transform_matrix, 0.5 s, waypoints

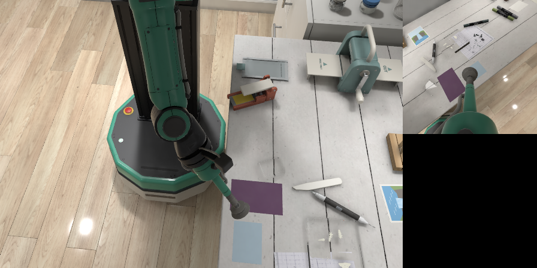R 600 304 128, 29 55 -78, 85 -53 -6, 40. Camera 877 242 867, -53 -5 -85, -10 99 1
matrix: 0.445 0.847 0.291 0.600 0.646 -0.528 0.551 0.304 0.621 -0.058 -0.782 0.128; gripper: 0.040

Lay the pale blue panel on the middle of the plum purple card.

matrix: 0.472 0.845 0.251 0.601 0.716 -0.534 0.450 0.310 0.514 -0.032 -0.857 0.045
